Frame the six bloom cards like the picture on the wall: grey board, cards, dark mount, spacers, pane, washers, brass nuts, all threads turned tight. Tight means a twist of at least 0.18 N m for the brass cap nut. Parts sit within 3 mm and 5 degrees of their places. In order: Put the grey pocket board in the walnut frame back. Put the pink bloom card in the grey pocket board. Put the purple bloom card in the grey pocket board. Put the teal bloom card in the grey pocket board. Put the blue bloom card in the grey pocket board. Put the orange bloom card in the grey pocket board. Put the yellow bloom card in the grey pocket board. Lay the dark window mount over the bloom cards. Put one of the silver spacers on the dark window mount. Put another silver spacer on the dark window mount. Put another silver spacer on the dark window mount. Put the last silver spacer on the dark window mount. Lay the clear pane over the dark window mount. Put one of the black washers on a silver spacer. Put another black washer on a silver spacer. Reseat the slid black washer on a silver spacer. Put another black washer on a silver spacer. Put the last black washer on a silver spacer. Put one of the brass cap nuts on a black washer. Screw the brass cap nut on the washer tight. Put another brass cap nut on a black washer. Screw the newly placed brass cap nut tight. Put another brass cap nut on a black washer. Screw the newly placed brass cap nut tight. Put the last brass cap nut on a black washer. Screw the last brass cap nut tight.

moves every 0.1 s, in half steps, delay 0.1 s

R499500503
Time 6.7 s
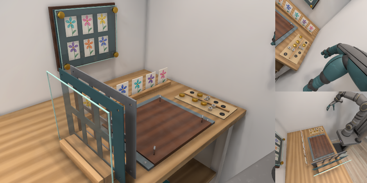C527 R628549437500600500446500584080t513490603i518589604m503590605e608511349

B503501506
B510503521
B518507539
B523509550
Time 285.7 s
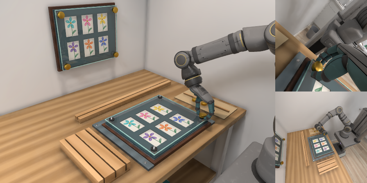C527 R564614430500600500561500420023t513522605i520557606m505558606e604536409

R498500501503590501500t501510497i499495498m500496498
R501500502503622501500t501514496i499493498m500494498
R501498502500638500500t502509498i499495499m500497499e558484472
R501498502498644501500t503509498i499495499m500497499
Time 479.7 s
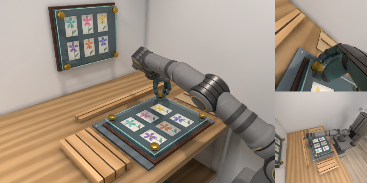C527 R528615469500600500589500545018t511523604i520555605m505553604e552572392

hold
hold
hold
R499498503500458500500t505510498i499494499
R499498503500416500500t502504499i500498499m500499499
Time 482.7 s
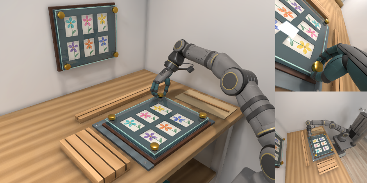C527 R528615470500600500411500454025t513520604i520559605m506558605e582573413

R500498500500570500500t500499500i500496500m500497500
R500498500500600500500t500504499i501500500m500499499
R502500499500618500500t501509498i500499500m500498499
R503500498500628500500t501509498m500499499
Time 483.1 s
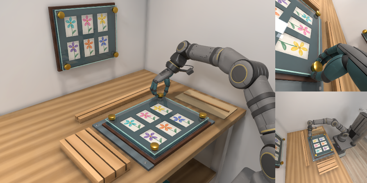C527 R527615470501600500400501491022t512520604i520556605m506555605e588558403

R503500498501632502500i499499499
R501498497503630501500t503507498i499498499m500498499
R501498497503622501500t504508498i500497499m500497499
R499498498503612501500t504508498i500496499m499496499
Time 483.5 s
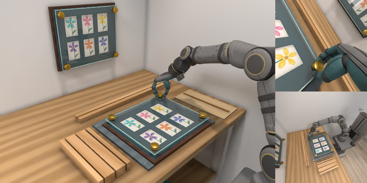C527 R528615470501600499420501560019t511524604i519557605m506555605e585547388

R497498499501604502500t504509498i500495499m499495499
R497498499501604502500t503510497i499494498m500495498
R497498499503610501500t503510498m500495498
R496498500503618498500t503511497i499493498m500494498
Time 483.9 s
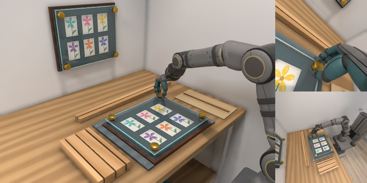C527 R528615469500600498467501594018t512524603i520556605m505554605e576546380

R496496500503628498500
R497496502502632496500
R497496502502636496500
R496496500502634496500
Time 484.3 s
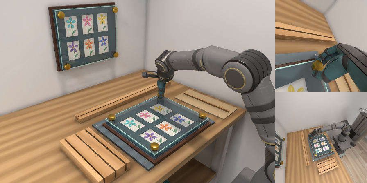C527 R528615469499600498536502593018t511523604i520555604m505553604e562555380

R496496500502630496500t504513497i499495499m500497499
R497498499502604496500
R497498499501566497500
Rt507514497i499496499m500496498
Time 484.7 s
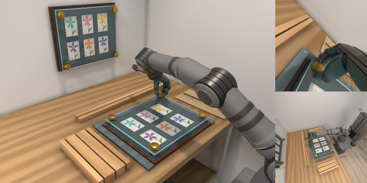C527 R528615469499600500586500551018t510523604i520555605m505554605e553571391

hold
hold
hold
R501500502500500500500
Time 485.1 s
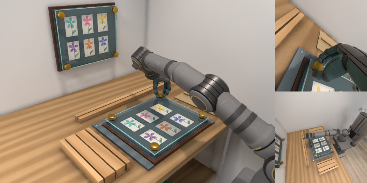C527 R528615469500600500590500543018t511524604i519556605m505554605e553573393

hold
hold
hold
R499498503499458498500t504511497
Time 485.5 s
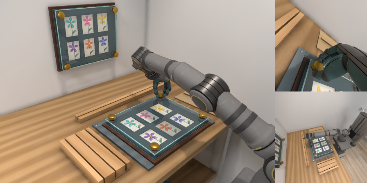C527 R528615469499600500590501543018t512524604i519556605m505554605e553572392

R500498504501416497500t502504499i500498499m500498499
R499498503501382497500t500499500i500501500m500501500
R498500501501368497500i500502500
R499500498499364498500t500500499i500503500m500502500
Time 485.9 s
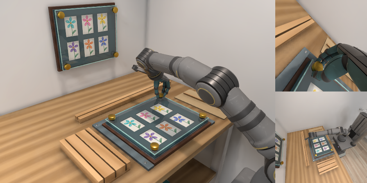C527 R528615470499600500571500571021t512521605i519556605m505554605e556562384

R499500498500366500500t500500499i500503500m500503500
R501500497500370500500t499499500
R500500500501376502500i500499500
R500498500503384501500t500499500i500499500m500502500
